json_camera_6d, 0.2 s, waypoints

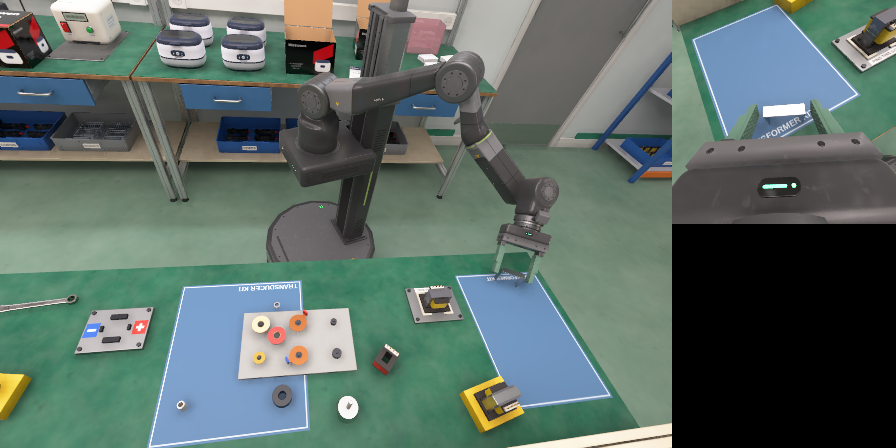R 462 129 821, -31 95 -3, -94 -30 14, 75. Base. Camera 687, 10 -66 -74
{"arm": {"position": [0.462, 0.129, 0.821], "rotation": [-0.122, -0.068, -0.990, -0.944, -0.299, 0.137], "gripper": 0.075}, "base": [0.000, 0.000, 0.000]}

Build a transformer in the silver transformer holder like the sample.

{"arm": {"position": [0.462, 0.129, 0.821], "rotation": [-0.123, -0.069, -0.990, -0.944, -0.299, 0.138], "gripper": 0.048}, "base": [0.000, 0.000, 0.000]}
